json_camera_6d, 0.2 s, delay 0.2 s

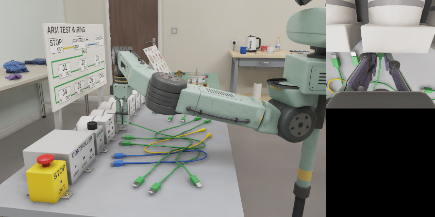R -153 43 1087, -3 96 28, 14 -28 95, 15. Base. Camera 398, 0 -96 -28
{"arm": {"position": [-0.153, 0.043, 1.087], "rotation": [-0.990, -0.065, 0.128, 0.141, -0.275, 0.951], "gripper": 0.015}, "base": [0.000, 0.000, 0.000]}

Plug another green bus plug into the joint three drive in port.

{"arm": {"position": [-0.152, 0.042, 1.087], "rotation": [-0.989, -0.070, 0.127, 0.142, -0.276, 0.951], "gripper": 0.030}, "base": [0.000, 0.000, 0.000]}
